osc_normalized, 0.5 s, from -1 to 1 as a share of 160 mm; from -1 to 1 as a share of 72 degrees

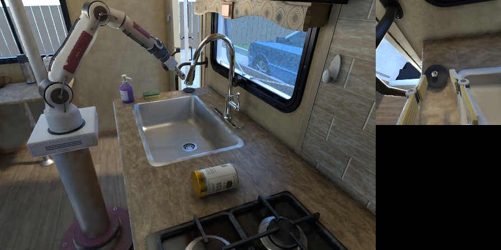R 697 223 270, 64 7 -77, 13 -99 1, 54. Camera 272 -1088 713, 28 82 -49, 94 -33 -2

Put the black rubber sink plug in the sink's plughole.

[0.021, 0.032, -0.044, 0.005, 0.003, 0.005, 0.25]
